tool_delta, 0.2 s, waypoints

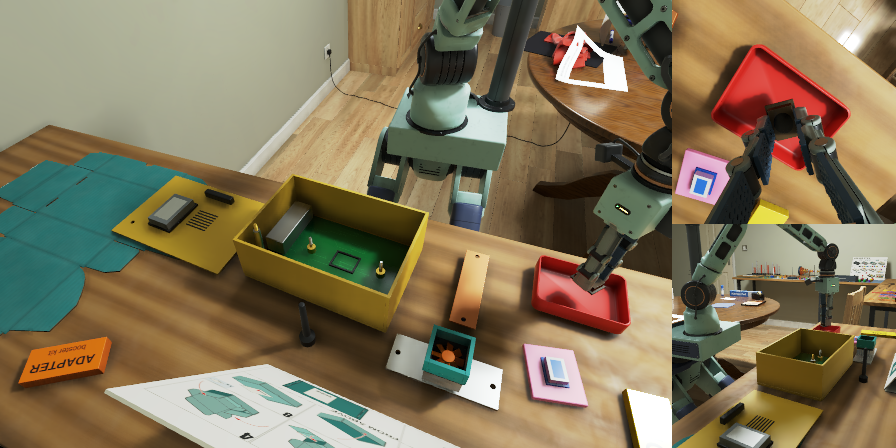R 378 477 357, 0 100 -1, 89 0 45, 23. Base. Camera 545, -3 71 71, 100 4 0

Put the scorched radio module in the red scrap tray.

R501499504500500500497 B500500500
